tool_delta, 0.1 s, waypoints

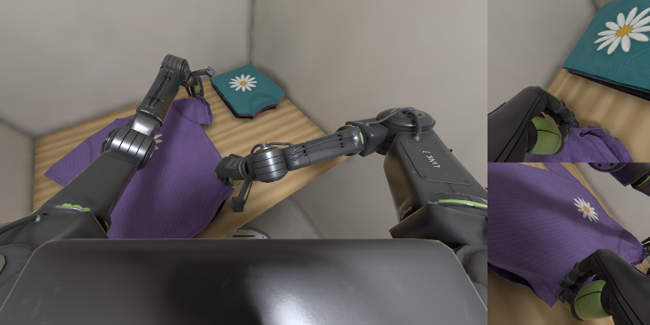R -45 493 208, 0 100 1, -87 0 49, 0, tips 17 45 122, 21 59 126, 5 58 125, -12 52 122, -27 54 109. L -199 492 621, 1 100 0, 3 0 -100, 0, tips 12 -56 117, 23 -55 125, 4 -62 127, -12 -53 122, -28 -54 109. Base. Head 0 60. Camera 584, 0 87 50, 100 0 0

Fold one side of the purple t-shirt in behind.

R500501473t504534478i499474488m500489495r500500500l499501500 L500500473500500500500t508478485i496521489m500518492r500501500l500499500 B500500500 E499500
